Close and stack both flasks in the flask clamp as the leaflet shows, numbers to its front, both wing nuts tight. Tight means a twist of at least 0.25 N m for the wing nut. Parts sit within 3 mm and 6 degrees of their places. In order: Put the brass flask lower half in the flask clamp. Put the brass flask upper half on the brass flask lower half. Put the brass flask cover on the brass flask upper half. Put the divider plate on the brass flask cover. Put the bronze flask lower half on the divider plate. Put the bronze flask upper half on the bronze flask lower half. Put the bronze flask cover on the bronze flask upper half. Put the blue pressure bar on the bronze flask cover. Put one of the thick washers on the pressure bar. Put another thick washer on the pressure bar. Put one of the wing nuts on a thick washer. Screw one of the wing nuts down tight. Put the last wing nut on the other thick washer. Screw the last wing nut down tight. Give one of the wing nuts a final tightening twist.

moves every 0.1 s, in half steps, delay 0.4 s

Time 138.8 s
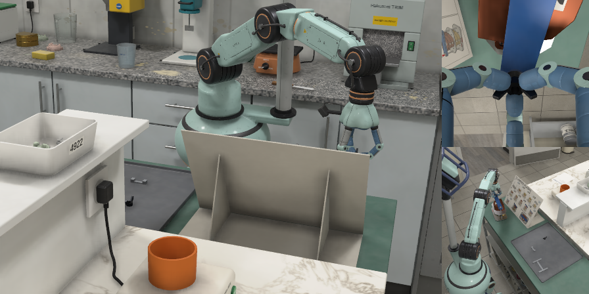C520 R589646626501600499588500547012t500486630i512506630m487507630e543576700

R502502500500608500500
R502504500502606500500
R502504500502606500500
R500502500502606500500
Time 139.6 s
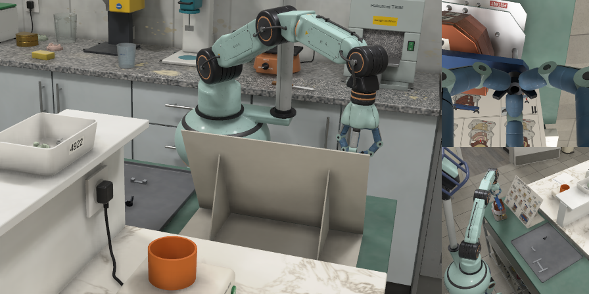C520 R589646626499600499544500410012t500486630i512506630m487507630e544578700

R500502498502600500500
R500498500500562500500
R502494500500524500500
R502494500500504500500
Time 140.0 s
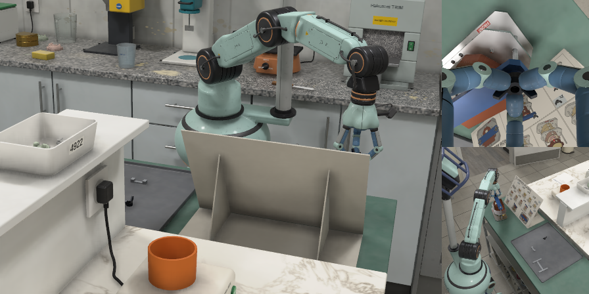C520 R589646626499600500465500406012t500486630i512506630m487507630e544579699

hold
Ri491499496m512492490
Ri492500496m511492490
Rt500504498i494500497m509494493
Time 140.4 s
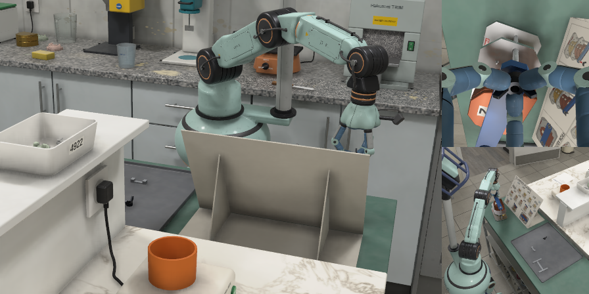C520 R589646626499600501433500426012t500486630i512506630m487507631e544579699

Rt500501499i498500499m503498498
R500494500t500499500i501500500m500501500
Rt500497500i503501500m498502500
hold
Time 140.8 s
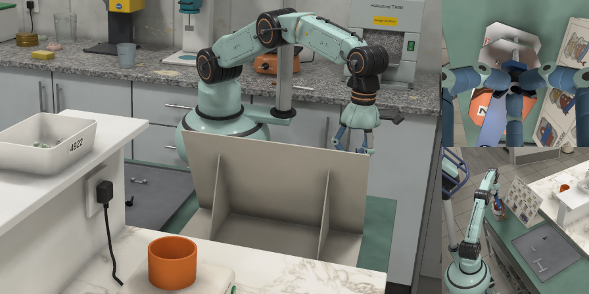C520 R589646626499600501433500426012t500486631i512506631m486507631e544579699

hold
Rt500496500i503502500m498501500
R500500500t500496501i504503501m497502501
Rt500496501
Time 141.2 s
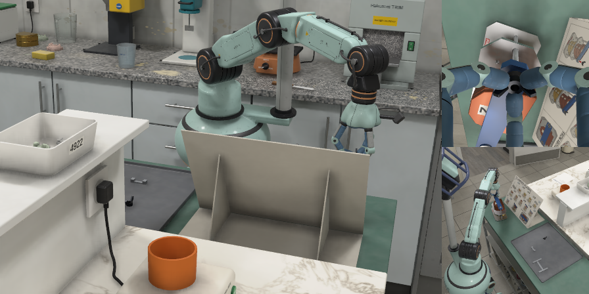C520 R589645626499600500433500426017t500484631i514507631m485508632e544579699

Rt500498501m498502501
Rt500496501i504503501m497503501
hold
hold
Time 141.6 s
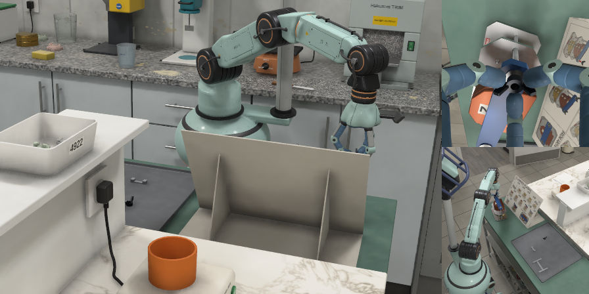C520 R589645626499600501433500426023t500480631i516509631m483509632e544579699

hold
R500498500t500497500i503502500m497501500
R500494500
R500490500t500495500i504502500m495502500
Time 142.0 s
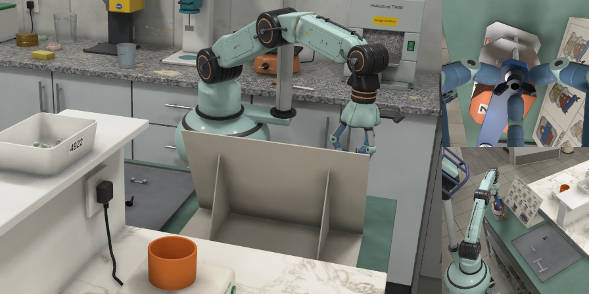C520 R589645626499600501433500426033t500475633i521512633m479512633e544579699

R500484502498500500500
R500482502498496500500t500496500i504502500m496503500
R498484502498478500500
R498490500500454500500t500497502i504503503m496503503
R500494500500428500500t500497502
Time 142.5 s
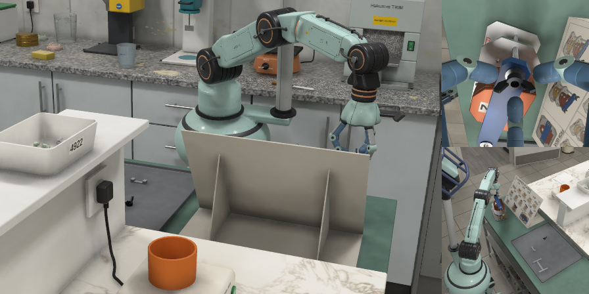C520 R589643626499600500433500426041t500471633i525514633m475514633e544578700

R500498500500412500500t500497504i504503505m496502505
R500498500500406500500t500497504
R500498500500404500500t500496504i504502505m496502505
R500500500500404500500t500495505i503501504
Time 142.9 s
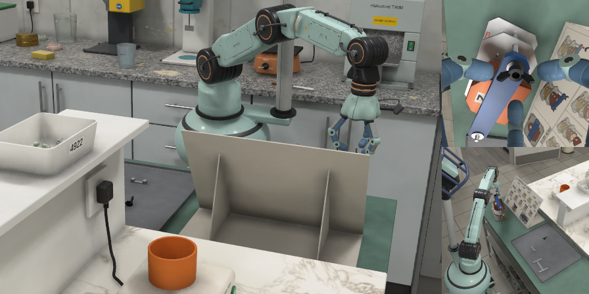C520 R589640626500600499453499412050t500467634i529517634m471517634e544577700

R500498500500404502500i503501504m497502504
R500498500500404502500t500496505i502501504m497501504
R500498500500404500500t500498503i503502505m497501505
R500500500500404500500t500497504i503502504m497502504
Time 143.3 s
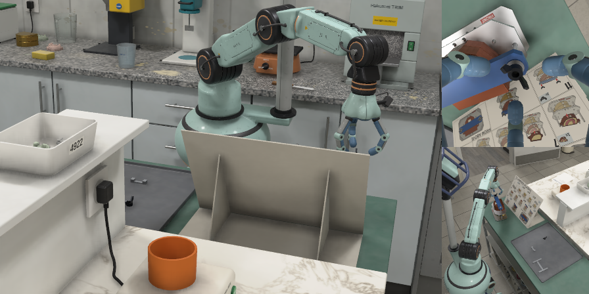C520 R589640626500600499522499403060t500463639i534520640m467519640e544576700

R500498500500402500500t500496502i503502502m497502502
R500498500500402500500t500495501i503501500m497502500
R500498500500404500500t500494500i504502500m496502500
R500500500500404500500
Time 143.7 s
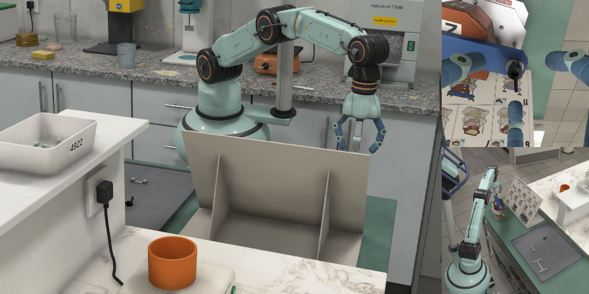C520 R589640626499600499581500442070t500458645i538522645m462521646e544577700

R500500500500404500500t500495500i504503500m496502500
R500498500500408500500m497502500
R500498500500418500500
R500500500500450500500
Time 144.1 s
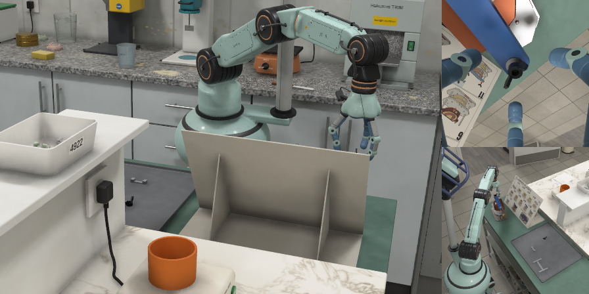C520 R589639626500600499600500502078t500453646i541523646m459524646e544577700

R500500500500482500500
hold
hold
R496502524
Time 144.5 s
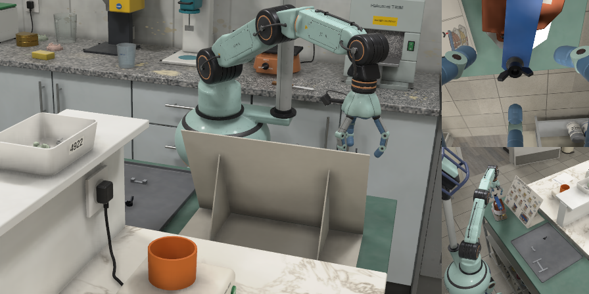C520 R589639626500600500573500568087t500448646i544526646m455526647e544577700

R492504549
R499502557
R511502546
R524502524
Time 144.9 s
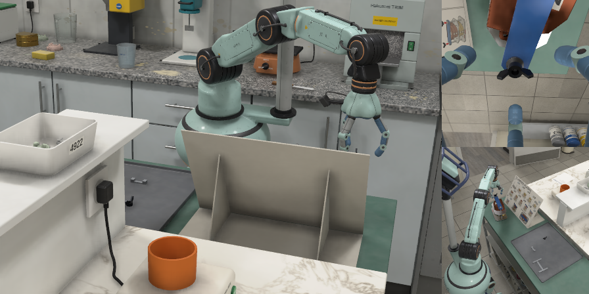C520 R589639626500600500571500570088t500448646i545526646m455526647e543574702

R531500507
R529500509
R527500519
R532500517
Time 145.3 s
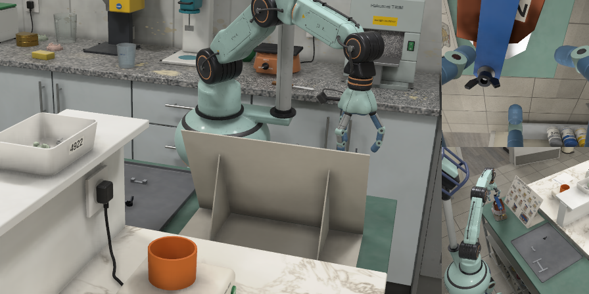C520 R590640637500600499571501570088t500448646i545526646m455526647e542565708

R535500508
R534502491
R526502476
R514502464t500503501
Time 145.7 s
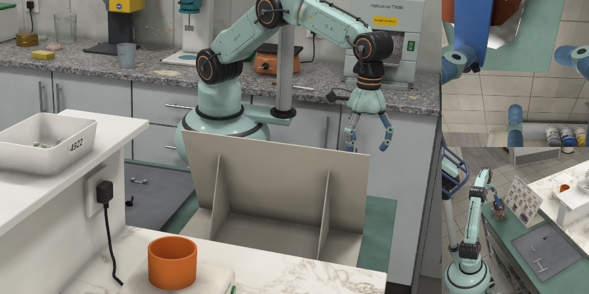C520 R596640639500600500571501570088t500448646i545526646m455526647e545567708

R503502458
R488502460
R477502468
R468500483t500496500
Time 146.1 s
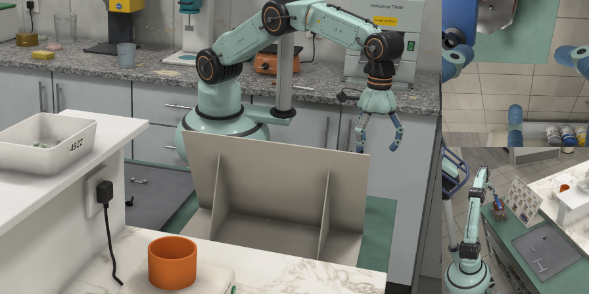C520 R602640637499600500572501570088t500448646i545526646m455526647e550576705

R464500496t500495500
R467500513t500494500
R473500526
R484500536t500495500
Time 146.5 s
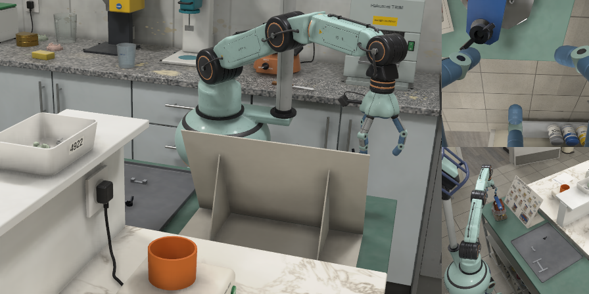C520 R600640630500600500571500570085t500452647i545526646m455526647e549581701

R495500540
R510498538t500500499
R521500532t500503499
R530500517t500505500
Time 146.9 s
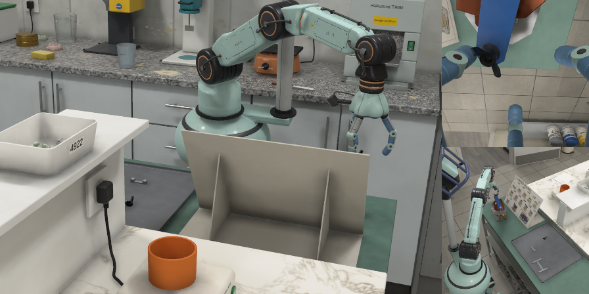C520 R594640633500600499571500570089t500446647i545526646m455526647e544570705

R534500504t500507500
R532500489t500507500
R526500476t500508500
R514502464
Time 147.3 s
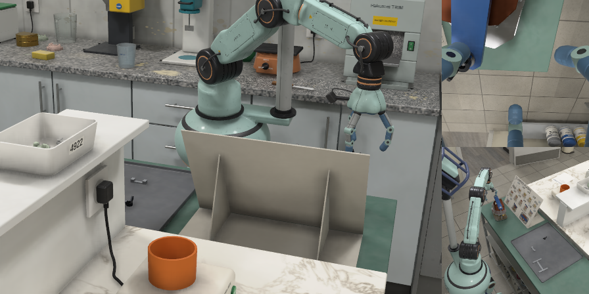C520 R596640640500600499571501570092t500442646i545526646m455526647e545567708

R503502456
R488502460
R477502468t500497501
R470500483t500495501
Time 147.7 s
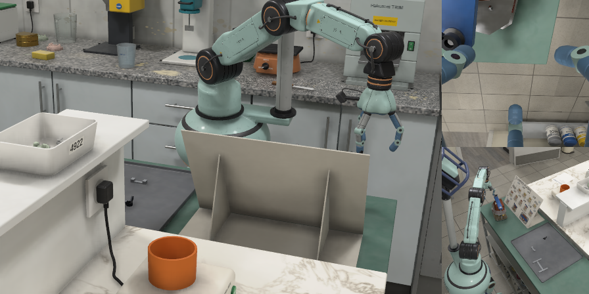C520 R602640637500600500571501570086t500450646i545526646m455526647e550576705

R466500496t500493501
R468500511t500493500
R474500524t500494500
R484500536t500495500
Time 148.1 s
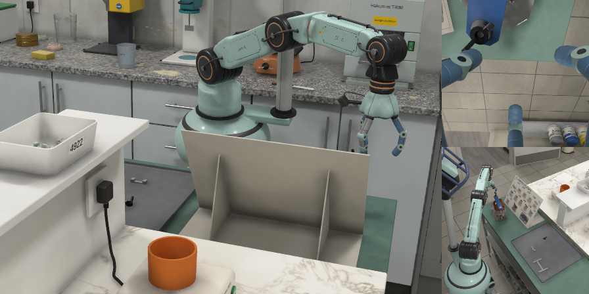C520 R600641630500600500571500570084t500454646i545526646m455526647e549581701

R495500542t500497500
R510500538
R521500532t500502500
R529500519t500504500
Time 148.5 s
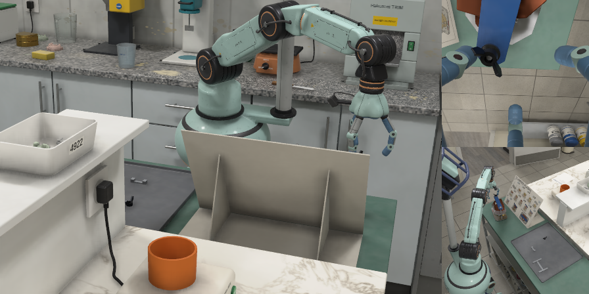C520 R594641633500600499571500570089t500447647i545526646m455526647e544570705

R534500506t500506500
R532500489500500500500t500507500
R527500474t500508500
R514500464
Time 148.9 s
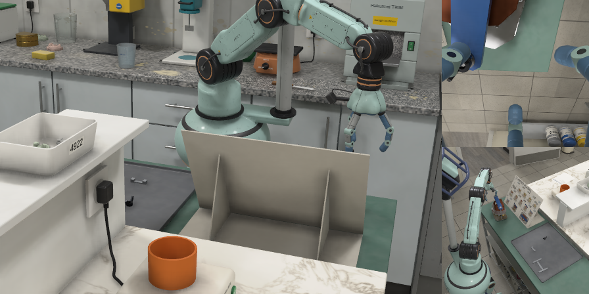C520 R596641640500600499571501570092t500442647i545526646m455526647e545567709

R503502458
R491502458
R479502466
R471502481t500496500
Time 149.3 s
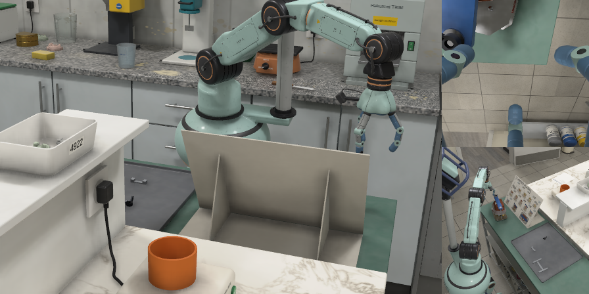C520 R602641637499600500571501570086t500450647i545526646m455526647e550575705

R466500494t500494500
R468500511t500493500
R474500524t500493500
R482500536t500494500
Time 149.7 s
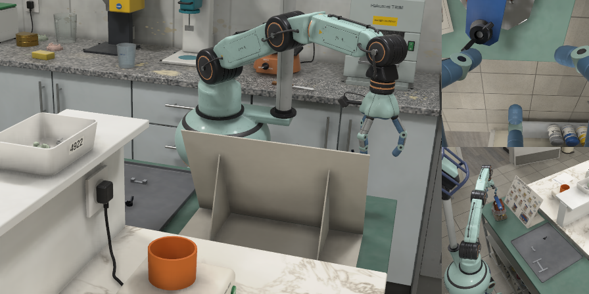C520 R600641630500600500571501570084t500454646i545526646m455526647e550581701

R495500540
R510498538
R521498534t500502500
R527500519t500504500
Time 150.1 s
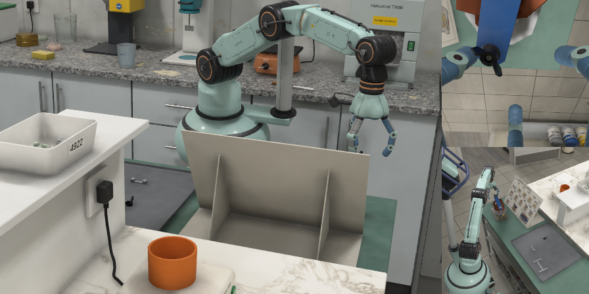C520 R594641633500600499571501571089t500447646i545526646m455526647e544570705

R532500505t500506500
R532502489t500507500
R528502476t500508500
R516500464t500507500
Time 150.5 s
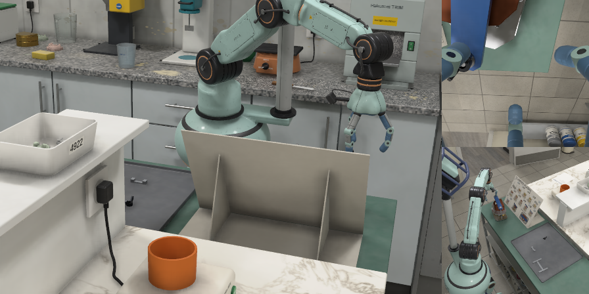C520 R596641640500600499571501570092t500442646i545526646m455526647e545567709

R505500458
R490502460
R479502466t500497501
R469502481t500495501
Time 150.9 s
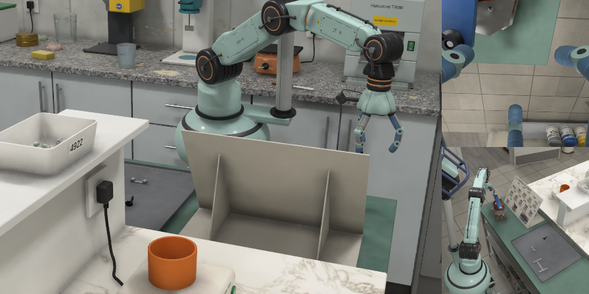C520 R602641637499600500571501570086t500450646i545526646m455526647e550575705

R464502494t500493501
R468500509t500493500
R474498524t500493500
R484498536t500494500
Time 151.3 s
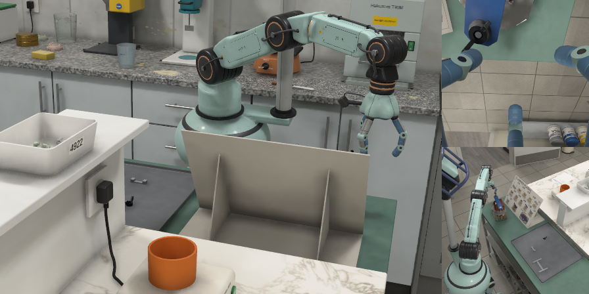C520 R600641630500600500571501570083t500454646i545526646m455526647e549581701

R493500541
R508500538
R521500532t500502500
R529500519t500504500
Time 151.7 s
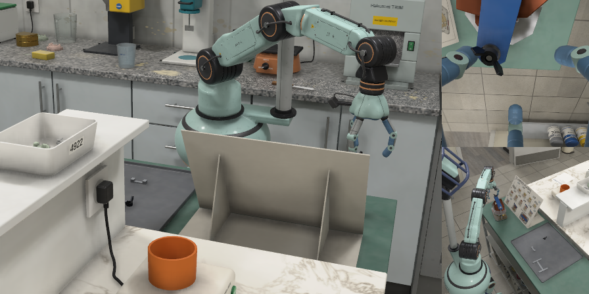C520 R594641633500600499571501571089t500447647i545526646m455526647e544570705

R532500505t500506500
R532500491t500507500
R528500478t500508500
R516502466t500507500
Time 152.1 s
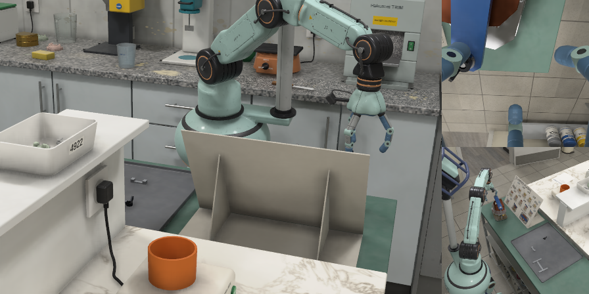C520 R596641640500600499571501570092t500442647i545526646m455526647e545567708

R507500461
R506494477
R507490497t500497500
R505490505t500496500
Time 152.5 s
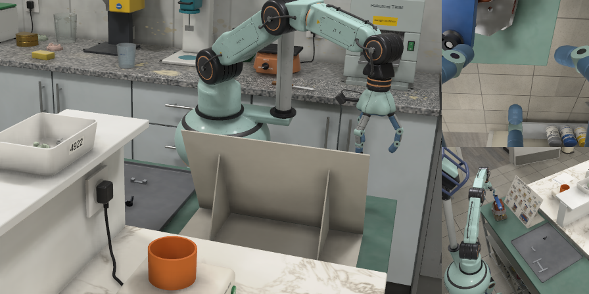C520 R602641637499600500571501570087t500450647i545526646m455526647e550575705

Rt500497500
Rt500498500
hold
Rt500501500i499499500m501499500
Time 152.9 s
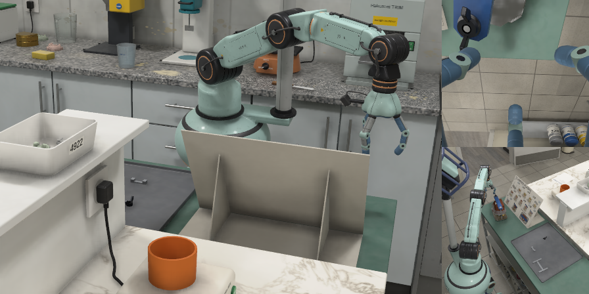C520 R603640634500600499571501570086t500451647i545526646m455526647e552579703

R500494500t500505500i494496500m506496500
R498488500t500504500i497498500m504498500
R489488494t500508499i490494499m510494499
R480492489t500502500i498499500m502499500
R470498483t500506499i492495499m508496499
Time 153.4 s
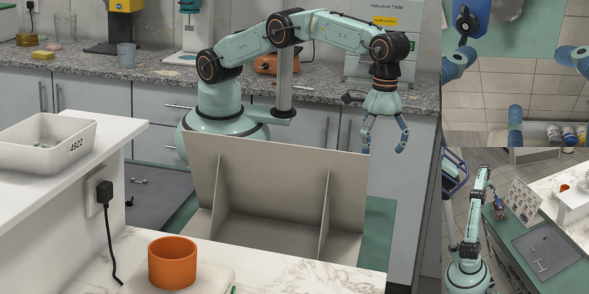C520 R604639634500600499571501570086t500449647i544526646m456525647e552579703

R465500480t500501500i499500500m501500500
R461500477t500501499i501500499m499500499
R461500477t500501498i502501499m498501499
R465500480t500505499i495497499m505497499
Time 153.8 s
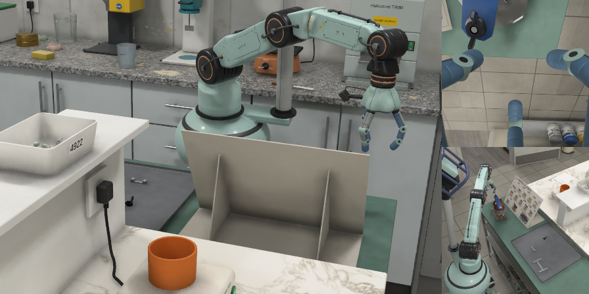C520 R601637632500600499571501570071t500456646i537521646m463521646e549578703

R468500483t500501498i499500498m501500498
R482500489t500505499i493496498m506496498
Rt500498500i502501500m498501500
R500502500t500498499i503501499m498501499
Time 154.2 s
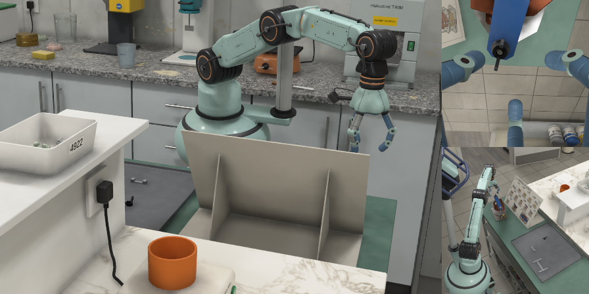C520 R592637628500600500571501570067t500459645i536521645m464521645e545577701

hold
R498498500t500499500i501501500m499501500
R482490501t500500499i500501500m499501500
R459482501t500501500i499500500m501500500
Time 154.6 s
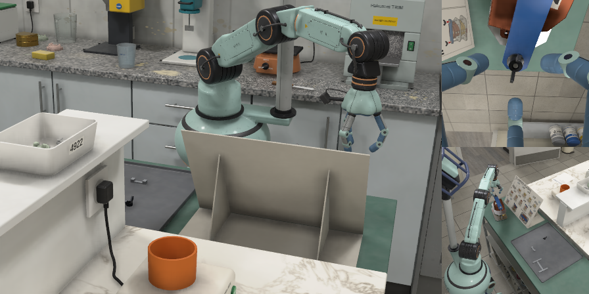C520 R589637626500600499571501570061t500461644i533519644m467519644e544577700

R427486502500502498500t500505499i495497498m505497498
R400494502t500502498i499499497m501499497
R388498502500502500500t500504498i496498499m503498499
R388498502t500500498i501500498m499500498
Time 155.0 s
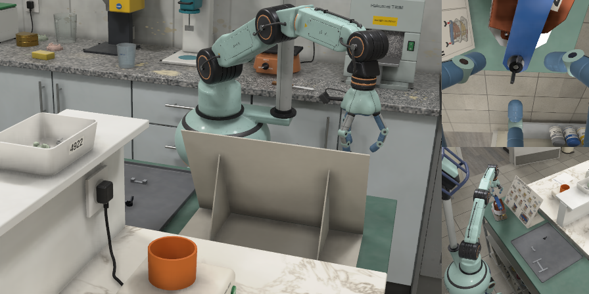C520 R586636626500600499571501570065t500459643i535520643m465520643e541573701

R390500502502502502500t500502499i497498499m503498499
R388500502502504502500t500499499i500500497m500500497
R388502502t500501500i498499499m502499499
R388504502500502500500t500506498i493496497m507496497
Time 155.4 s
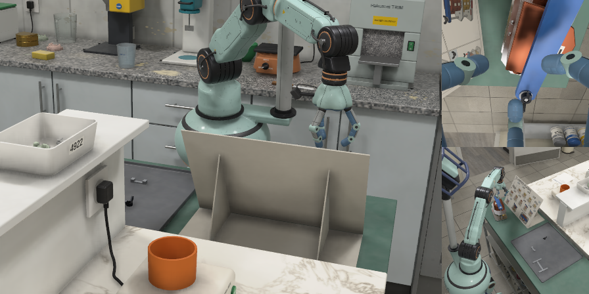C520 R565635627500600499572500569058t500463641i532518641m468518641e527560706

R388508502500502500500t500501498i501501500m499501500
R388512502500504502500t500502499i496498498m504498498
R390516502t500497500i503502498m497502498
R390518502500502502500t500500499i501500499m499500499
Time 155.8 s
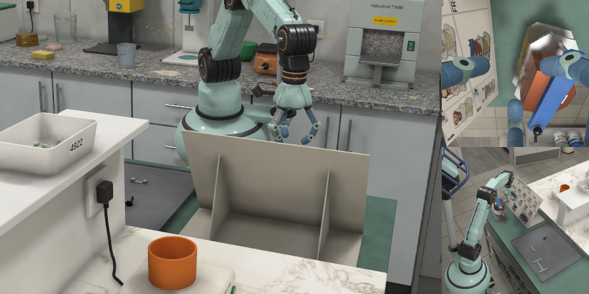C520 R541635628500600500573500568054t500464640i530517639m470517639e515553709

R392524502t500506496i494496497m506496497
R392526502500502502500t500502496i500500497m500500497
R392530500500504502500t500502498i498499498m502499498
R394530501t500498499i502502498m498502498
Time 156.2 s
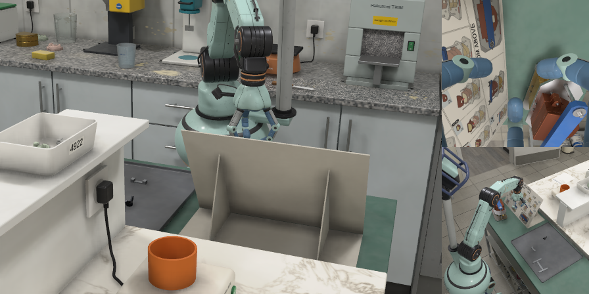C520 R519638628500600500575500567049t500466638i527516637m473516637e508551711

R394532501500502500500
R394534503500502500500t500500499i500500499m500500499
R392536502500502502500t500501499
R396538501500502502500t500500499
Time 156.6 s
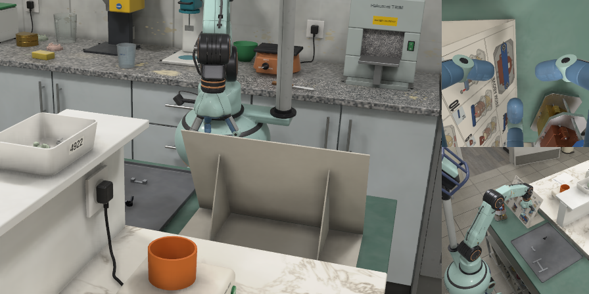C520 R492644629500600500576500565045t500469634i526515634m474515634e497552710

R400546502500504502500t500502499i496498498m504498498
R406558503t500503500i498499500m502499500
R419572501500502502500t500504499i495497498m506497498
R435582499500504502500t500502500i500500501m500500501
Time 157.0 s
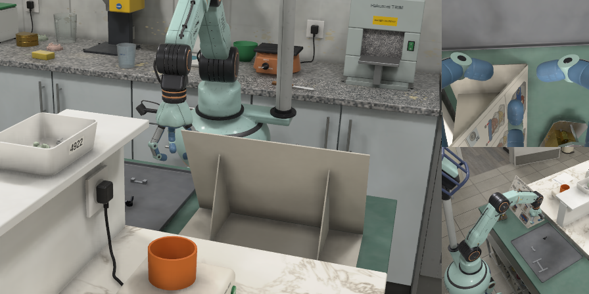C520 R469652630500600500577500564046t500468633i526515633m473515633e487557707

R460578499
R482562501m498501501
R496534501
hold
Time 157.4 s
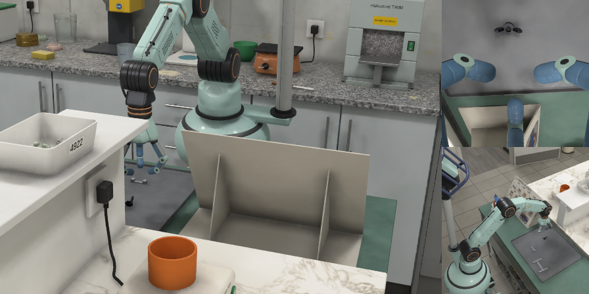C520 R450665631500600501578500562038t500472632i523513632m477513632e478566702

hold
R500500500
R500502500
R500512500
